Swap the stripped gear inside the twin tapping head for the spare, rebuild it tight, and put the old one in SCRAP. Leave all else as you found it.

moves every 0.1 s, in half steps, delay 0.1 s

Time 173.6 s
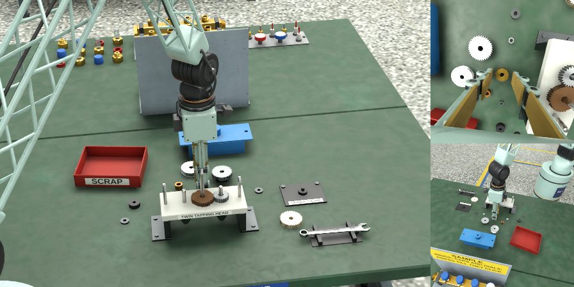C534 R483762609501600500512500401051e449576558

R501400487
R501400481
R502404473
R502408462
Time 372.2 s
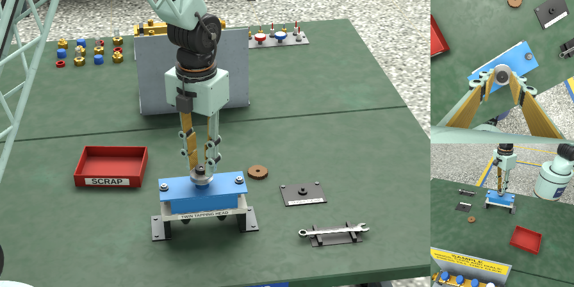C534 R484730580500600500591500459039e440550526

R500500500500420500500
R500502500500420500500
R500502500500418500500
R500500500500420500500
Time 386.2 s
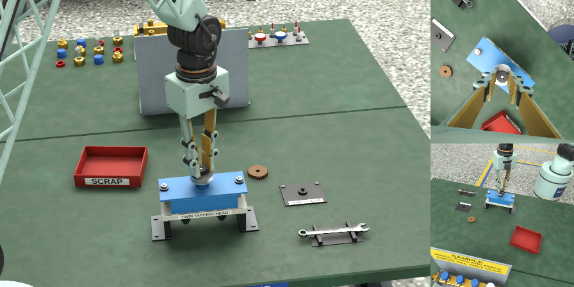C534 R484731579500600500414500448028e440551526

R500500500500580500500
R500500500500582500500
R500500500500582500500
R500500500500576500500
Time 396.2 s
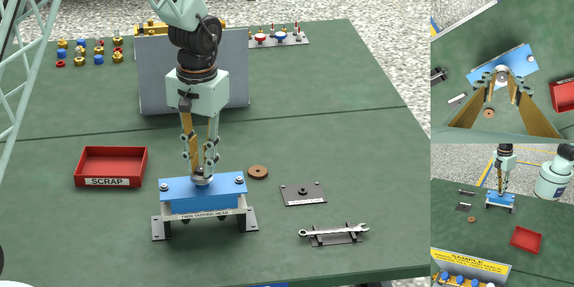C534 R484731579500600500412500547028e440551526

hold
hold
R501500498500492500500
R501500498500462500500
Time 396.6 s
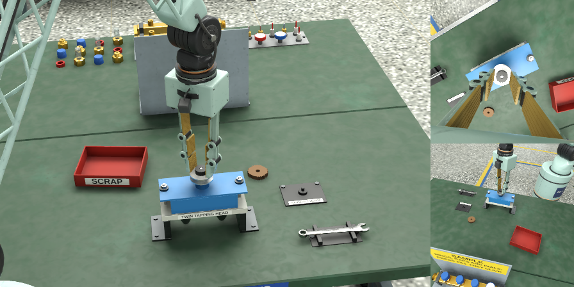C534 R484731580500600500411500546040e440551526

R500500500500434500500
R500500500500422500500
R500500500500420500500
R500500500500420500500
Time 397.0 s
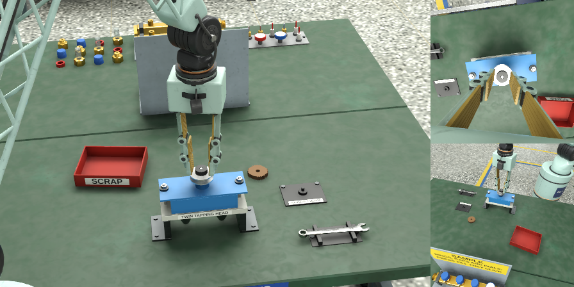C534 R484731580500600500400500499039e440551526

R500500500500420500500
R500500500500420500500
R500500500500420500500
R500500500500420500500
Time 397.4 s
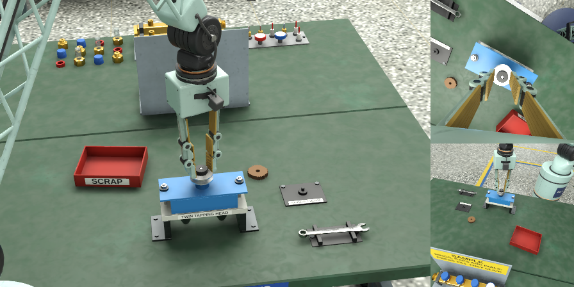C534 R484731579500600500419500441039e440551526

R500500500500422500500
R500500500500420500500
R500500500500420500500
R500500500500420500500
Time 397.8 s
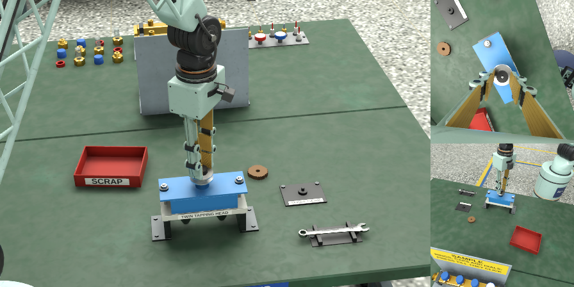C534 R484731580500600500468500405039e440551526

R500500500500420500500
R500500500500420500500
R500500500500420500500
R500500500500422500500
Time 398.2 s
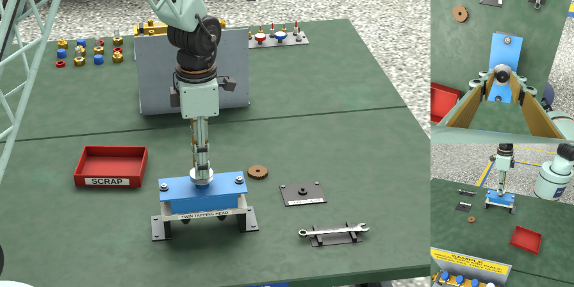C534 R484731580500600500528500404039e440551526

R500500500500420500500
R500500500500420500500
R500500500500420500500
R500500500500420500500
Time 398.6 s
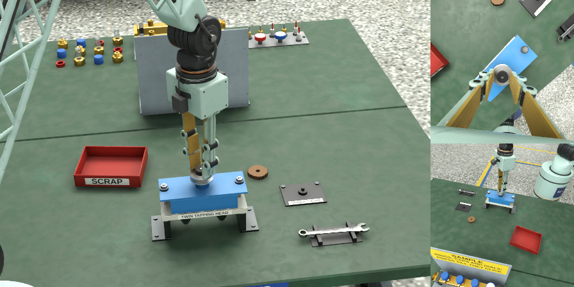C534 R484731580500600500578500437039e440551526

R500500500500420500500
R500500500500422500500
R500500500500422500500
R500500500500420500500
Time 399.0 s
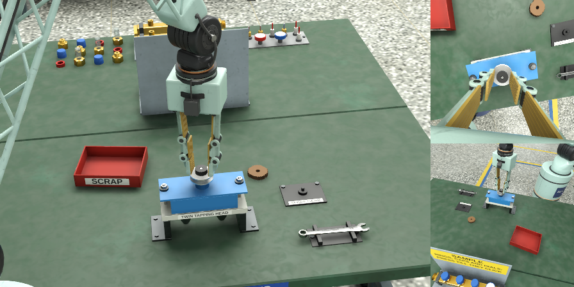C534 R484731580500600500600500493039e440551526

R500500500500420500500
R500500500500420500500
R500500500500420500500
R500500500500420500500
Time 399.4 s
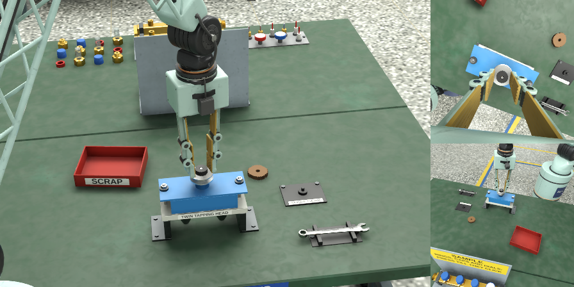C534 R484731580500600500585500552039e440551526

R500500500500426500500
R500500500500444500500
R500500500500462500500
R500500500500482500500
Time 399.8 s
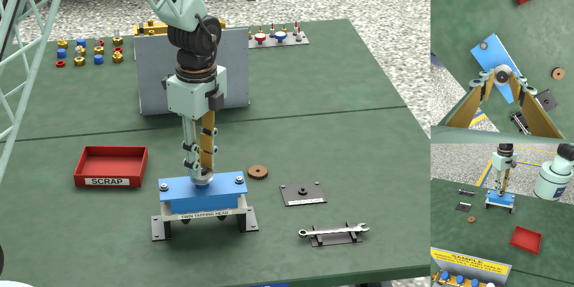C534 R484731580500600500551500586039e440551526

hold
hold
R500500500500500500460
hold
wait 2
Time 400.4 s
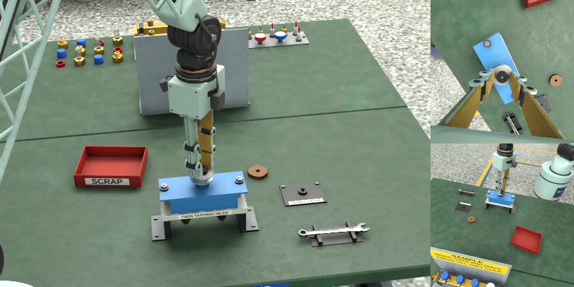C534 R484731580500600500546500589034e440551526

hold
hold
R500500500500510500500
R500500500500540500500
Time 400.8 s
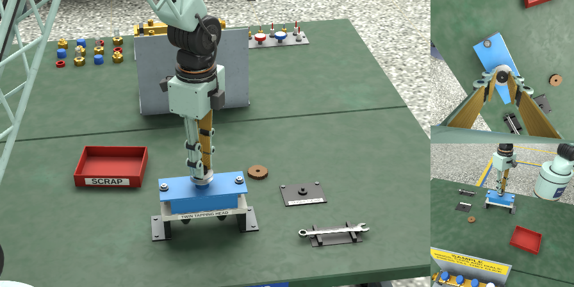C534 R484731579500600500547500588028e440551526

R500500500500568500500
R500500500500578500500
R500500500500580500500
R500500500500580500500
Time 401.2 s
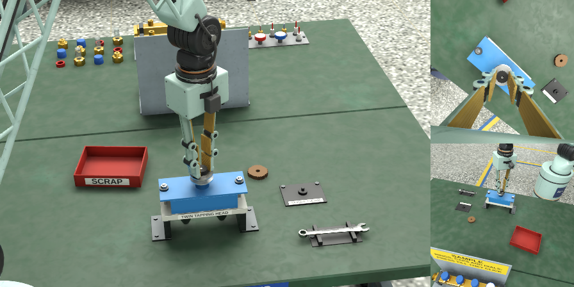C534 R484731580500600500584500555028e440551526

R500500500500578500500
R500500500500580500500
R500500500500578500500
R500500500500578500500
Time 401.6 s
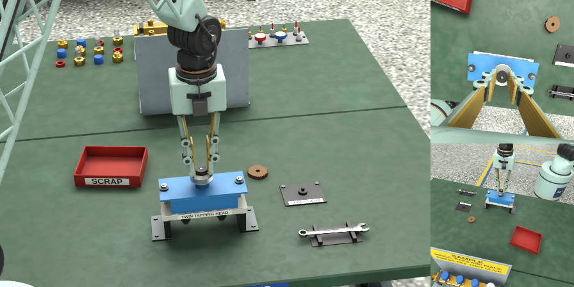C534 R484731580500600500600500497028e440551526

R500500500500580500500
R500500500500580500500
R500500500500578500500
R500500500500578500500
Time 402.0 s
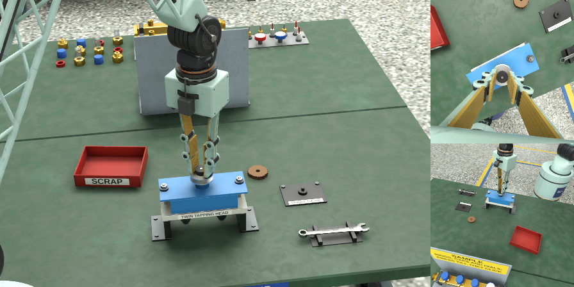C534 R484731580500600500581500441028e440551526

R500500500500580500500
R500500500500580500500
R500500500500580500500
R500500500500578500500
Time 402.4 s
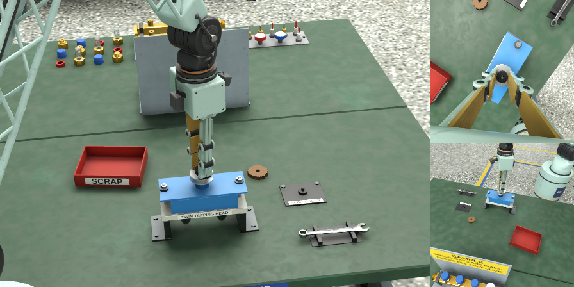C534 R484731579500600500532500405028e440551526

R500500500500578500500
R499500502500580500500
R499500502500580500500
R499500502500578500500
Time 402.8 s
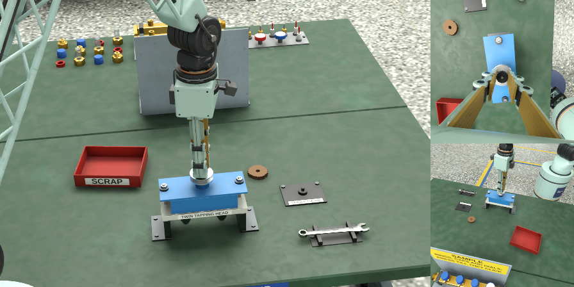C534 R484731579500600500473500404028e440551526

R499500502500580500500
R499500502500580500500
R499500502500576500500
R499500502500562500500
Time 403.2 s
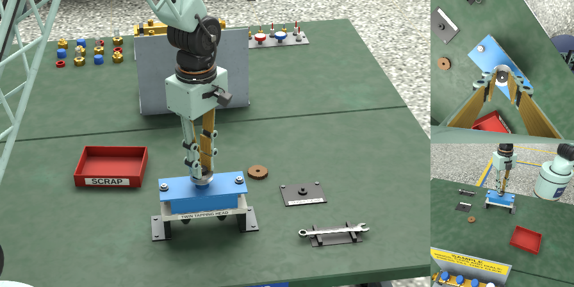C534 R484731579500600500423500436028e440551526

R499500502500544500500
R500500500500524500500
hold
hold
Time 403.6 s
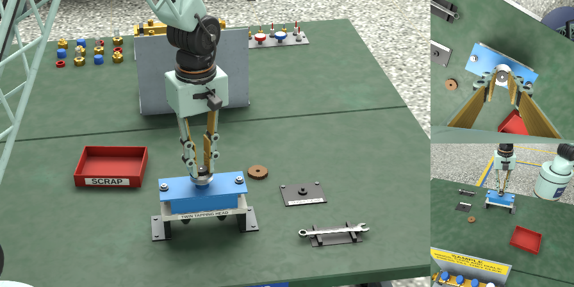C534 R484731580500600500409500458028e440551527

R500500500500502500512
hold
hold
hold
hold
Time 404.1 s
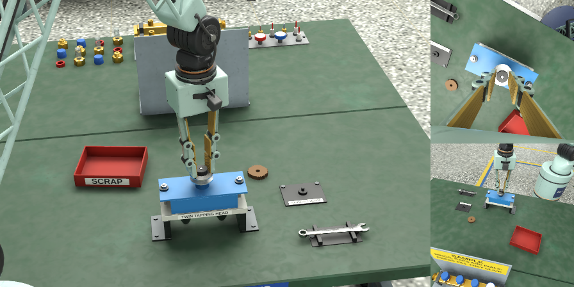C534 R484731580500600500409500458040e440551527

hold
R500496500
R500478500
R502460501500502500529
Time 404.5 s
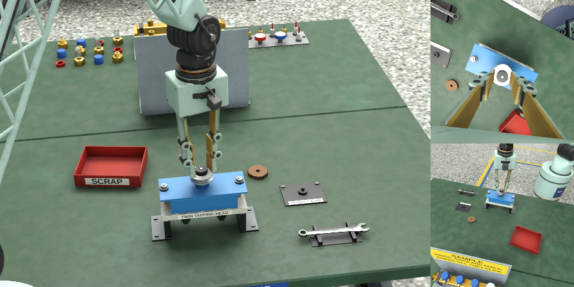C534 R484729580500600500409500459040e439550525

R510456512500506500500
R522468532500508500500
R539494555499508502500
R552518571499510502500
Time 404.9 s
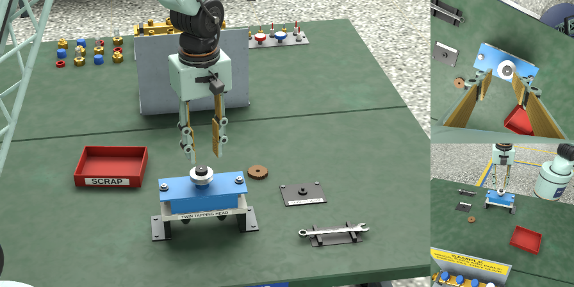C534 R489722586500600500407500463067e439550526

R557538580500510500500
R554546578501510498500
R553552576503510497500
R553558574503510497500
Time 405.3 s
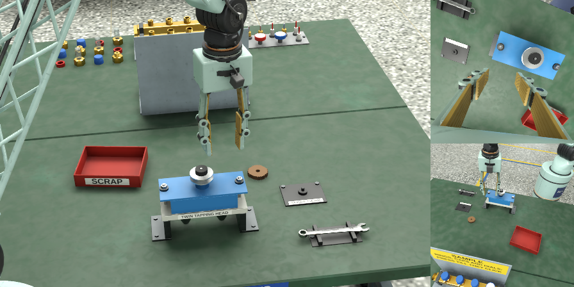C534 R501731603499600498404498471069e449563540

R551558573505510498500
R550562572505510498500
R551566569503510497500
R549568568503510497500
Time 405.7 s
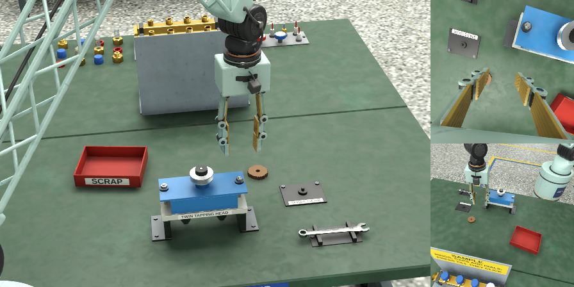C534 R512744618498600498402498478069e459578553

R544570564506510496500
R539572555506510496500
R526560538503510497500
R515546523503508497500
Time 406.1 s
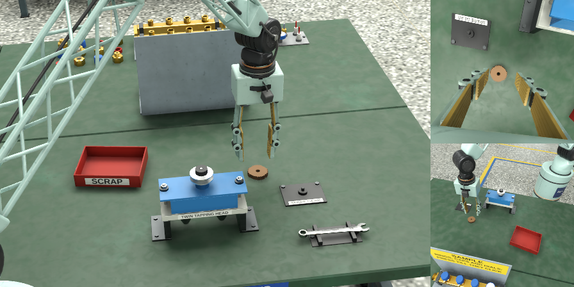C534 R520758629498600498401498486069e467594563

R505524510
hold
R500500500
hold
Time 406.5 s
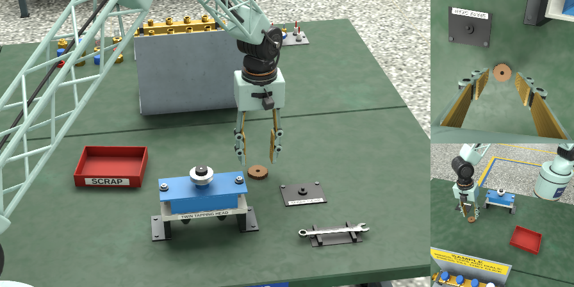C534 R520761630500600499401500488069e467596564

hold
hold
R498518499
R498536499500502500500
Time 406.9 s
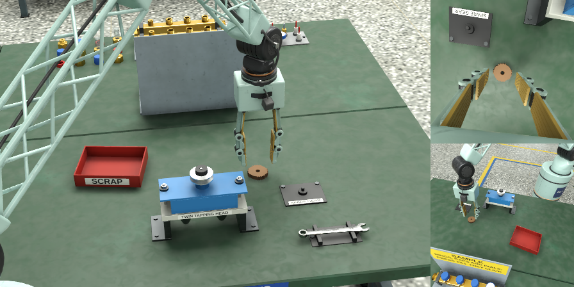C534 R520763630500600500401500488069e468596564

R498548499
R500544500
R500528500
hold
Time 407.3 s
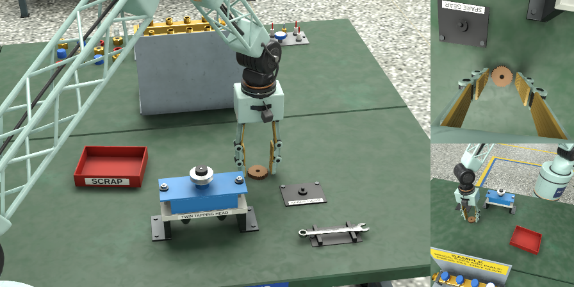C534 R520772630500600499401500489069e470602567

R501498498
hold
hold
hold
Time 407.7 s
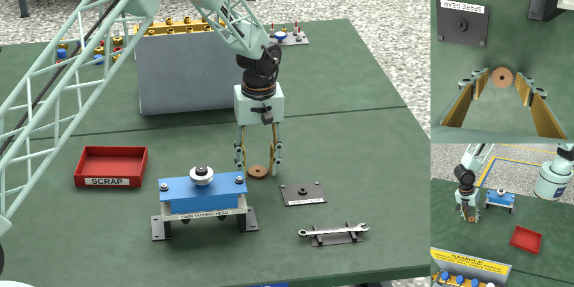C534 R520772630500600500401500488069e470602567

R499500502500500500460
R500500500500500500460
R500500500500500500460
hold
R500500500500500500460
R500500500500500500490
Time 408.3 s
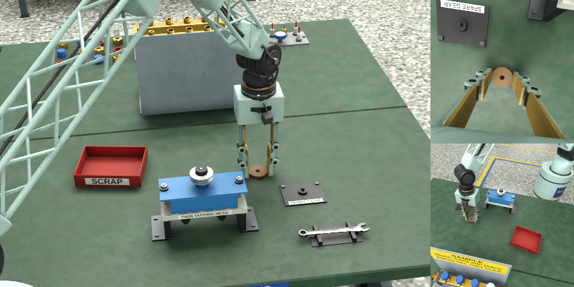C534 R520772630500600500401500488052e470602567

R500500500500500500490
R500500500500500500490
R500494500
R500482500
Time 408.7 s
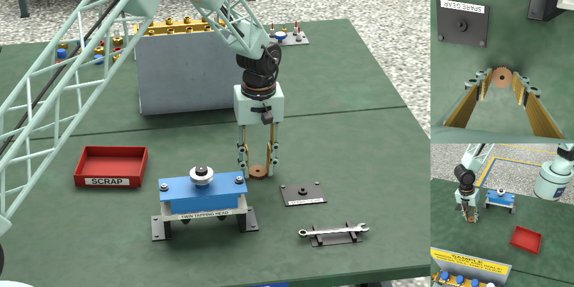C534 R520771630500600500401500488051e470601566

R487470501
R467464502
R438464504
R414470506
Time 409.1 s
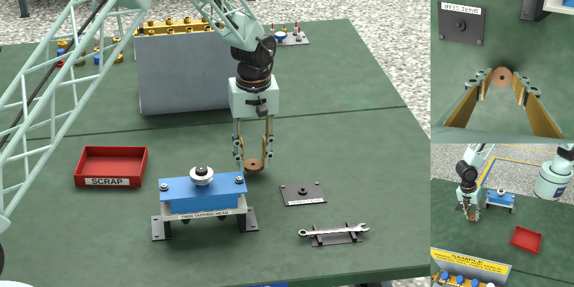C534 R513764631500600501401500489051e464594565

R399476507
R395484505
R395486505
R396488508
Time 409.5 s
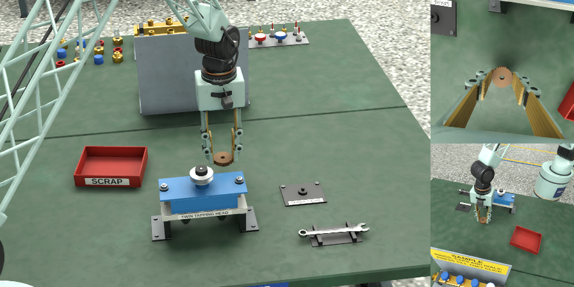C534 R491760632502600500401502489051e450585566

R395490505
R397492506
R396492508
R396494508
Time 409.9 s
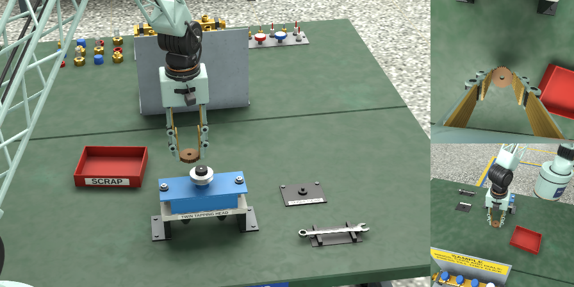C534 R468758633501600500401501489051e436580569

R395494505
R395494507
R396496508
R395496507
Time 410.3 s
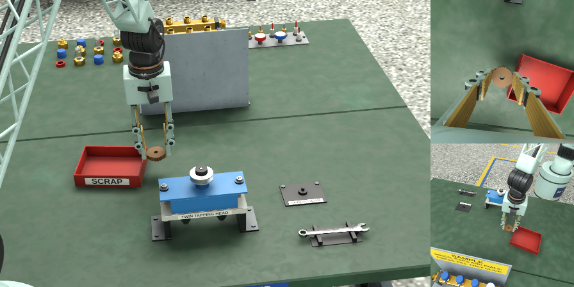C534 R445757635501600500401501489051e422576570

R396496508
R399498507
R414500506
R436498506
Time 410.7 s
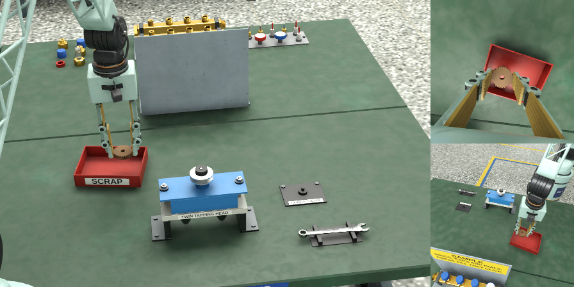C534 R424756636502600500401502488051e409574572

R463498503
R485500501
hold
hold
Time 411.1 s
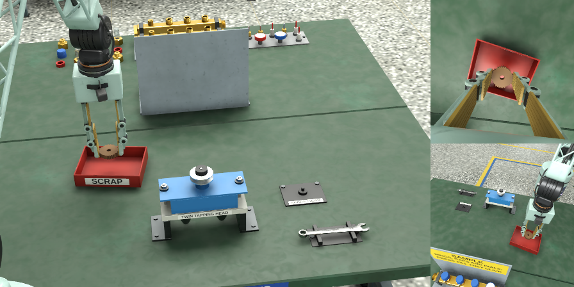C534 R419756637500600500401500488051e406573572

hold
R502518501
R502536501
R502556501
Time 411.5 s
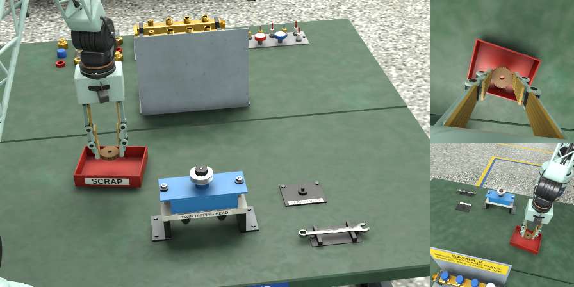C534 R419760637500600499401500488051e407576575

R503562499
R502550501503500499500
R500530500
R499510497
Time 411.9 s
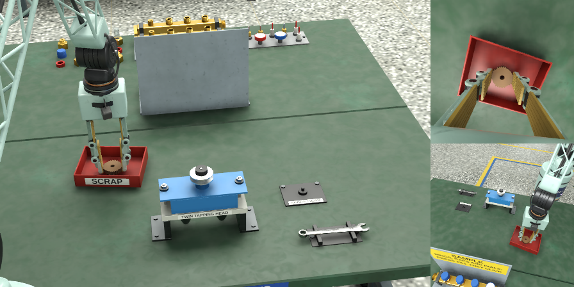C534 R420770637500600500401500489051e408583581

R500504500
hold
hold
R500502500500500500518
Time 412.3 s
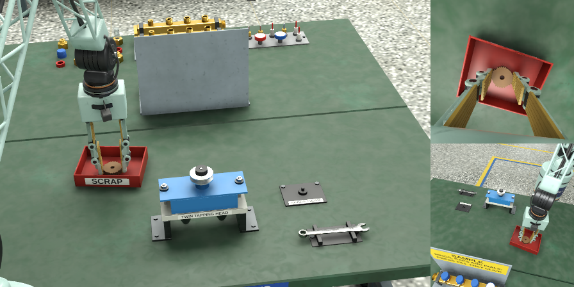C534 R420771637500600500401500488051e408583581

hold
hold
hold
hold
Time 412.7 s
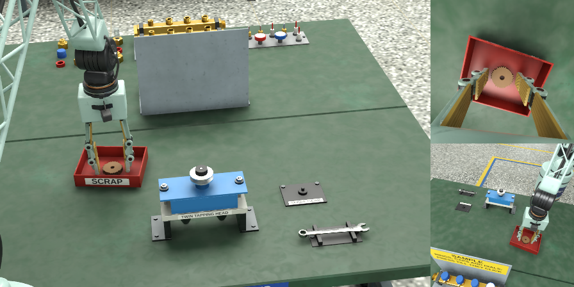C534 R420771637500600500401500489070e408583581

hold
R500488500
R500468500
R500442500500500500511
R500422500
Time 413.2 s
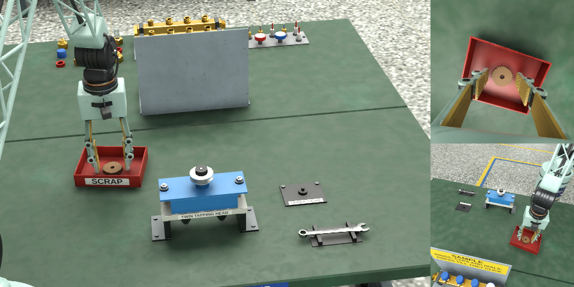C534 R420766636500600500401500489070e407578577

R500410500
R500408500
R500422500
R500444500
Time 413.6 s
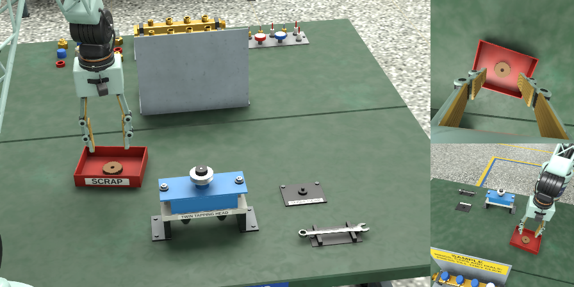C534 R420747637500600501401500489081e405567565

R499470502
R499488502
hold
hold
